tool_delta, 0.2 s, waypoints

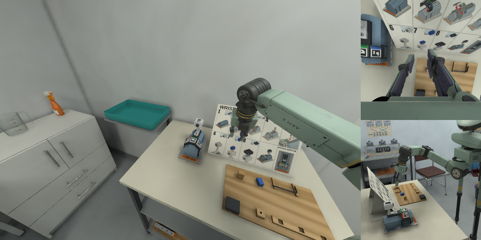R 263 354 437, 16 94 31, 95 -6 -30, 31. Base. Camera 1360, 0 53 85, 100 0 0

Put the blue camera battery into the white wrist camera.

R467538517498494496500 B500500500
